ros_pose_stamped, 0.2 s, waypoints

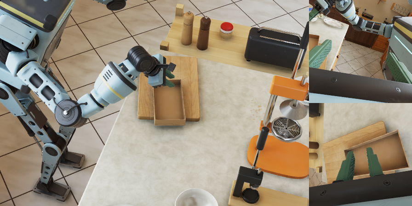R 622 -142 195, 46 43 -78, 25 -90 -35, 25. L 361 202 299, -3 -100 -7, -99 2 14, 110. Camera 884 -1481 1566, -16 65 -74, 96 27 4
right_pose: {position: {x: 0.6218, y: -0.1416, z: 0.1946}, orientation: {x: -0.940, y: -0.074, z: -0.261, w: 0.207}}
right_gripper: {position: 0.0250}
left_pose: {position: {x: 0.3607, y: 0.2015, z: 0.2992}, orientation: {x: 0.543, y: -0.490, z: 0.440, w: 0.521}}
left_gripper: {position: 0.1100}

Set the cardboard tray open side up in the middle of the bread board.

right_pose: {position: {x: 0.6240, y: -0.1742, z: 0.1779}, orientation: {x: -0.956, y: -0.106, z: -0.233, w: 0.141}}
right_gripper: {position: 0.0310}
left_pose: {position: {x: 0.3608, y: 0.2017, z: 0.2991}, orientation: {x: 0.543, y: -0.490, z: 0.440, w: 0.521}}
